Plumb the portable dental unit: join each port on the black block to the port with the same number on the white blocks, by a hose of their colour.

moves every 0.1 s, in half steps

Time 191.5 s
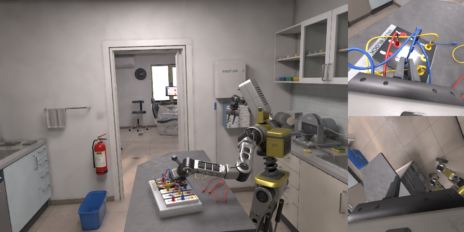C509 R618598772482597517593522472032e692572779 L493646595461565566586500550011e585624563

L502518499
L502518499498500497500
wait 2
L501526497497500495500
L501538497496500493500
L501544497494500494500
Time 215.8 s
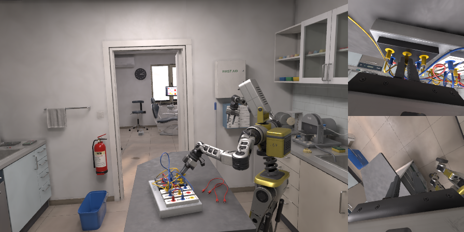C509 R618598772482597517593522472032e692571779 L503646609437577489518500402009e582608559

L500516500
L500516500
L500516500
hold
hold
L500526500503500493500
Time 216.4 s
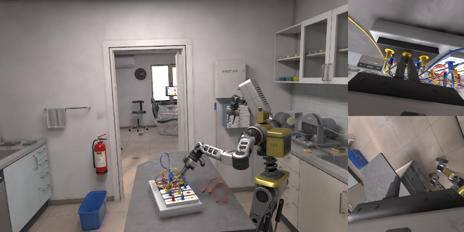C509 R618599772482597517593522472032e692572779 L503647609437577489518500402009e582607559

L503536501502500492500e498506501
L503542501
L503542501
L504546499503502493500
L504550499502502492500
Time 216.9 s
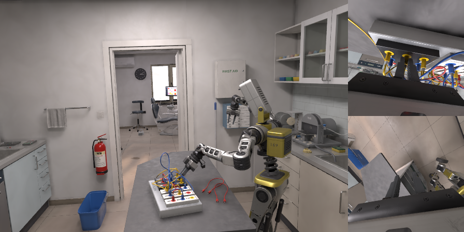C509 R618598772482597516593523472032e692572779 L503648609433574488518500402010e583608559

L502552499504500481500
L502550499506500469500
L502550499505500475500
L502550499502500489500
L503550501502502492500
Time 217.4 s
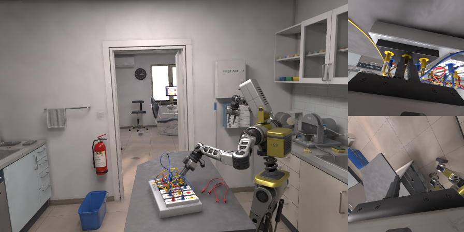C509 R618599772482597516593523472032e692572779 L503648609436576488518500402010e582607560

hold
hold
L502534499502500489500
L500520500502500492500
L500506500501500494500
L497496499501500497500e500504500
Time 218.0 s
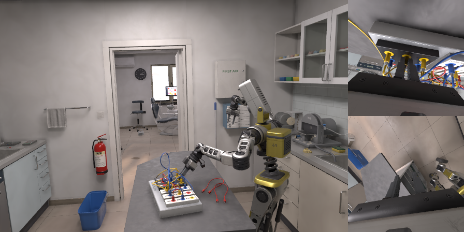C509 R618599772482597517593522472032e692572779 L503648609436576489518500402009e583608559

L498494501
hold
hold
hold
L500494500499500503514
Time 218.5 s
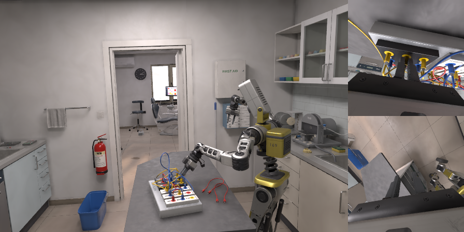C509 R617598772482597517593522472032e692572779 L503648609438577489518500402009e582608560

hold
L502498499
hold
L503500501
L514484503
L525460505
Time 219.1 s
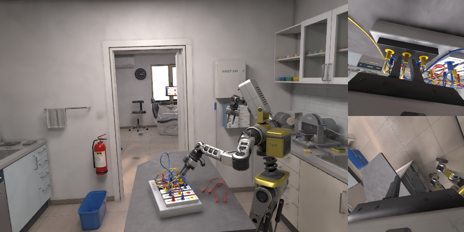C509 R617598772482597517593522472032e692572779 L504646610437577489518500402023e583608559

L537432511503500498500e506508498
L544422523507502496500e498508501
L539460554521502488500e481502508
L525508584536502478500e467498512
L519528600538506474500e459492518
